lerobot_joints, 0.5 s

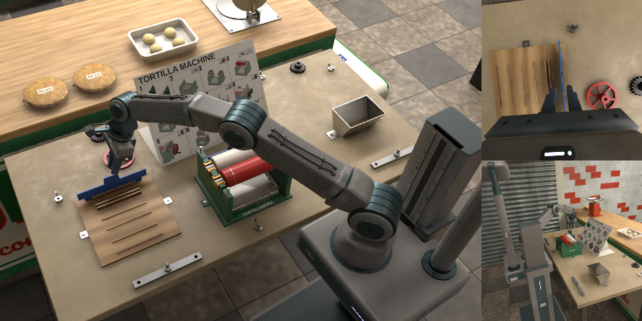R joints 55 62 -5 50 22 59 -63, 509 -582 935, 31 -2 -95, -7 -100 0, 20. Torso joints 545. Base. Camera 746 394 2103, -37 -53 -76, -84 54 4
{"j1.pos": 54.6, "j2.pos": 61.8, "j3.pos": -5.1, "j4.pos": 50.1, "j5.pos": 22.1, "j6.pos": 59.1, "j7.pos": -62.6, "grip.pos": 18, "t1.pos": 545.5, "forward.pos": 0.0, "left.pos": 0.0, "turn_left.pos": 0.0}

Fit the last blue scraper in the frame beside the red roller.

{"j1.pos": 54.5, "j2.pos": 64.2, "j3.pos": -4.7, "j4.pos": 48.3, "j5.pos": 22.1, "j6.pos": 58.3, "j7.pos": -62.9, "grip.pos": 18, "t1.pos": 545.5, "forward.pos": 0.0, "left.pos": 0.0, "turn_left.pos": 0.0}
